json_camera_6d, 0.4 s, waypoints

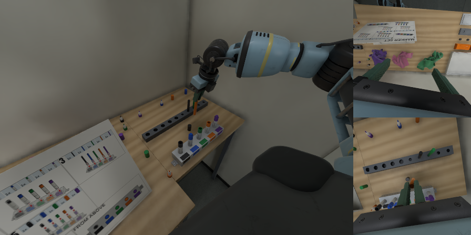R 92 -88 595, -17 57 80, 76 -45 48, 12. L -502 7 44, 0 74 67, -86 35 -38, 110. Base. Head -31 42. Camera 525, 0 -74 -67
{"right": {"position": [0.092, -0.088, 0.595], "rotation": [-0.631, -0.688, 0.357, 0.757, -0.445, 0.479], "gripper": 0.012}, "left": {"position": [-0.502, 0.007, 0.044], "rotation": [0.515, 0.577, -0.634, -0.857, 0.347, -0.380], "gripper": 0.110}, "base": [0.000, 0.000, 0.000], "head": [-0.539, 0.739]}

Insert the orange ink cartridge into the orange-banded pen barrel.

{"right": {"position": [0.148, -0.058, 0.529], "rotation": [-0.632, -0.685, 0.363, 0.756, -0.444, 0.481], "gripper": 0.000}, "left": {"position": [-0.502, 0.006, 0.044], "rotation": [0.515, 0.577, -0.634, -0.857, 0.347, -0.380], "gripper": 0.110}, "base": [0.000, 0.000, 0.000], "head": [-0.538, 0.739]}
